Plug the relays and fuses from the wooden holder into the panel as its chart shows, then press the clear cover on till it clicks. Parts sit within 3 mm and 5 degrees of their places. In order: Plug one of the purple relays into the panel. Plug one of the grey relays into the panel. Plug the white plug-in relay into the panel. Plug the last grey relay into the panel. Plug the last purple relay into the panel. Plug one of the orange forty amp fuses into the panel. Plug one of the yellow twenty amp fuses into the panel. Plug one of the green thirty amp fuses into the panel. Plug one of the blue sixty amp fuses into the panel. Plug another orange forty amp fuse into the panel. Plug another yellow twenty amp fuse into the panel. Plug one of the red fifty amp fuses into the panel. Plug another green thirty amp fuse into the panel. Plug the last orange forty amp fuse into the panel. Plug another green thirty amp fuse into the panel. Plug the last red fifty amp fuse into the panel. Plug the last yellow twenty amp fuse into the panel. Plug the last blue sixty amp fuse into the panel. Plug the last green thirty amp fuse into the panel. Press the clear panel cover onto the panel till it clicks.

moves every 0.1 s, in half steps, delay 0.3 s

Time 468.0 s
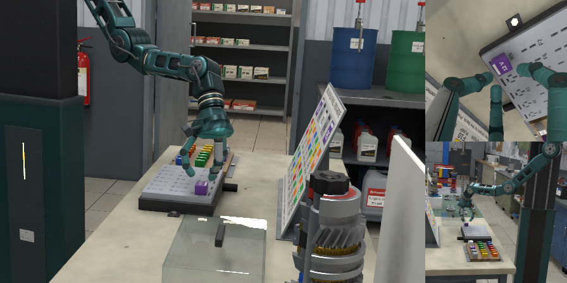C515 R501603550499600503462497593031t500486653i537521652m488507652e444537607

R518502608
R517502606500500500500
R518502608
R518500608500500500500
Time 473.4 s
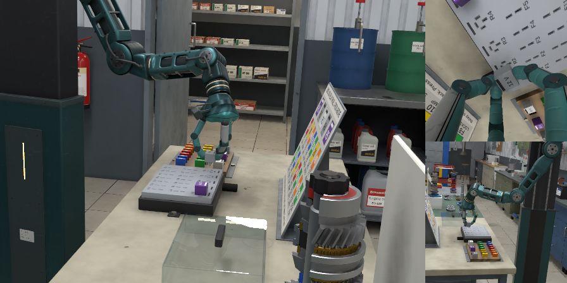C515 R504601576500600500463500593014t500495652i530518651m495503651e439545622

R494528470
R498526488
R501516496
R500508500
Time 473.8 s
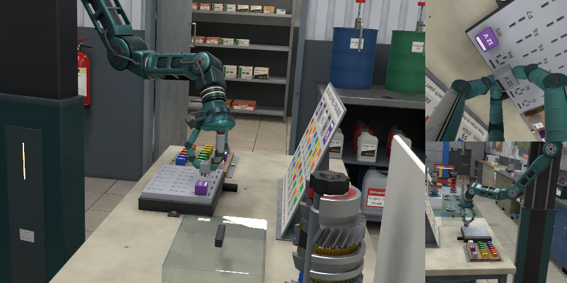C515 R502603559500600500463500593014t500495652i530518651m495503651e441541613

hold
hold
hold
R498504501498502501500
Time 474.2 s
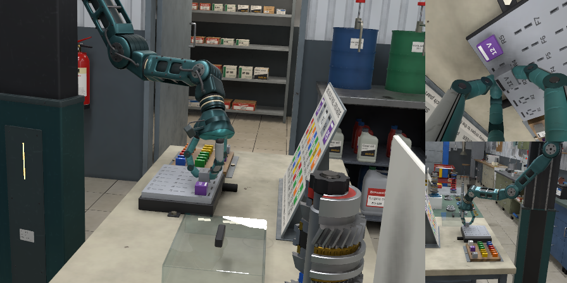C515 R502607558500600500463500593014t500495652i530518651m495503651e442540612

R497506499496504501500
R500510500
R500510500
R500510500
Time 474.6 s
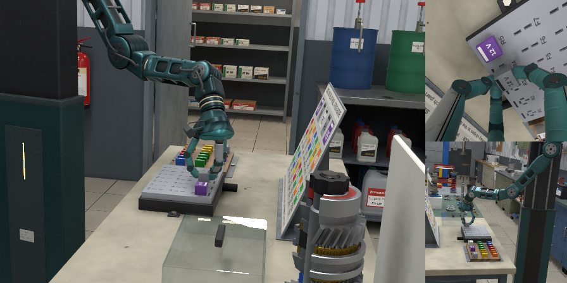C515 R501608558500600499464501593014t500495652i530518651m495503651e442541612

R500510500
R498512501m537479459
R498514501
R498518501
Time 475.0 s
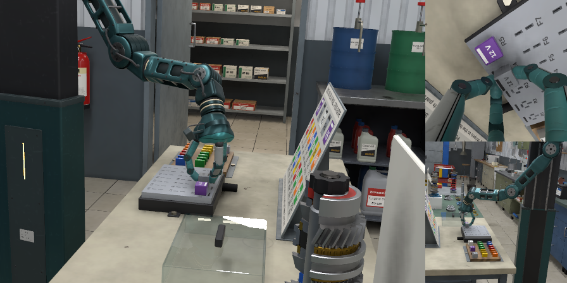C515 R502610557500600498464502593014t500495652i530518651m495503651e442540613

R499520503
R499522503
R497526503
R497528503i458476473
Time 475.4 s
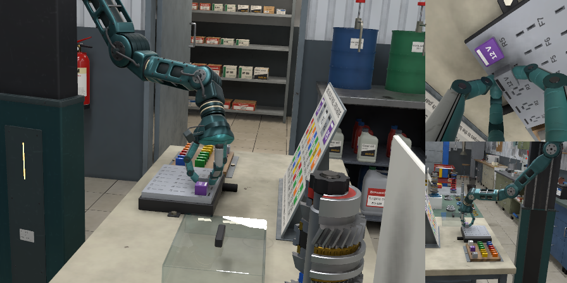C515 R502611557500600498464502593014t500495652i530518651m495503651e443540612

R497530503
R497530503
hold
R497518503
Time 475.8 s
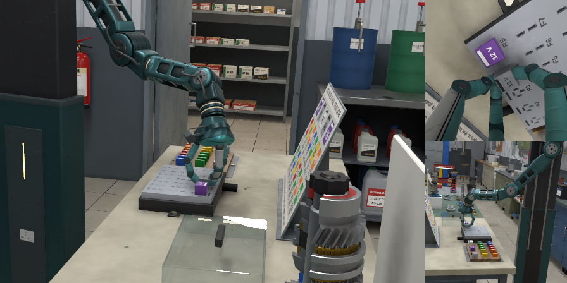C515 R502612557499600498464502593014t500495652i530517650m495503651e444539611

R497510503
R498504501
R498500501
hold
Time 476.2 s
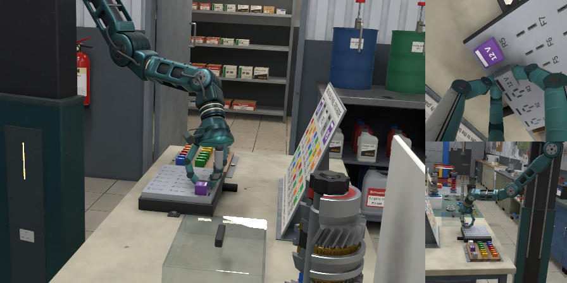C515 R502612557500600497464502593014t500495652i530517651m495503651e444539612

hold
Rt500517487i474485488m524486479
Rt500491501i513508500m493504502
R498500501t500492501i515509499m493504501
Ri516509499
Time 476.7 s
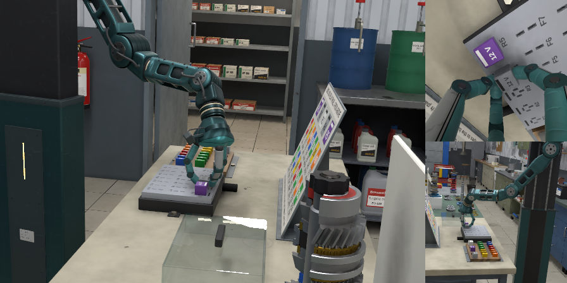C515 R502612557500600498464502593014t500495652i530517651m495503651e443540612

Rt500497501i506503500m492504502
Ri496498501m496502501
Ri492496501m499500500
Ri493496502
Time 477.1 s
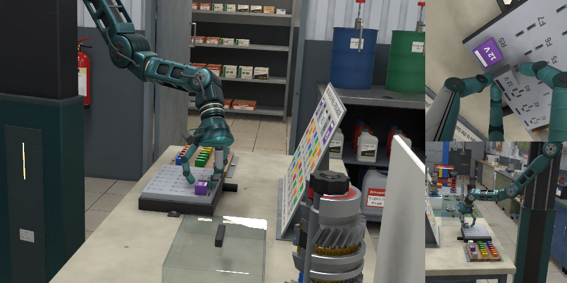C515 R501612558499600498464501593033t500487652i543525650m490506652e443540612

Ri496498501m502499500
R500500500
hold
hold
